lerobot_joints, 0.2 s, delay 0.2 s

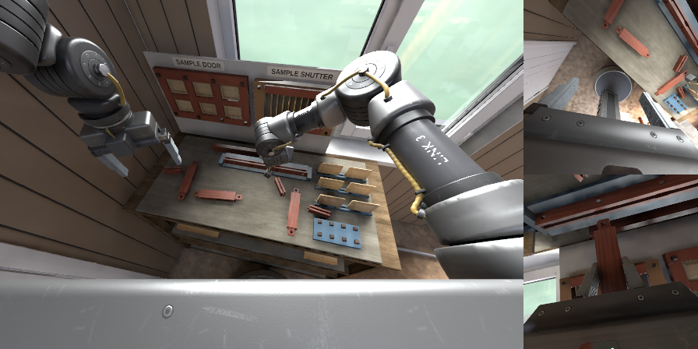R joints 96 -5 -128 91 -69 -40 -157, 633 -73 176, 73 -15 -67, 21 98 1, 40. L joints 137 40 -116 136 -69 29 20, 380 261 389, 0 0 -100, 29 -96 0, 110. Torso joints 762. Base. Head 0 54. Camera 123 0 707, 58 0 -81, 0 -100 0
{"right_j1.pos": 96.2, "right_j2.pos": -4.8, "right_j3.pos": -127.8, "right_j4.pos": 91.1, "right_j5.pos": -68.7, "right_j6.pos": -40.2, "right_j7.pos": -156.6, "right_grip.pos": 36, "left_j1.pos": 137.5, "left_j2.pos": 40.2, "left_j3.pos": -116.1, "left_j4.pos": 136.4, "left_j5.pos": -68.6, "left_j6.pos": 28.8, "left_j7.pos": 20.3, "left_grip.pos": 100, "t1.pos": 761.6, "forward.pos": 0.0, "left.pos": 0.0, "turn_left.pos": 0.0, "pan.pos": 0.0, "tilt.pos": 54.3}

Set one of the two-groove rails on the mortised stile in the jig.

{"right_j1.pos": 94.4, "right_j2.pos": -5.2, "right_j3.pos": -128.9, "right_j4.pos": 89.4, "right_j5.pos": -67.3, "right_j6.pos": -41.2, "right_j7.pos": -157.3, "right_grip.pos": 27, "left_j1.pos": 137.5, "left_j2.pos": 40.2, "left_j3.pos": -116.1, "left_j4.pos": 136.4, "left_j5.pos": -68.6, "left_j6.pos": 28.7, "left_j7.pos": 20.3, "left_grip.pos": 100, "t1.pos": 761.6, "forward.pos": 0.0, "left.pos": 0.0, "turn_left.pos": 0.0, "pan.pos": 0.1, "tilt.pos": 54.3}
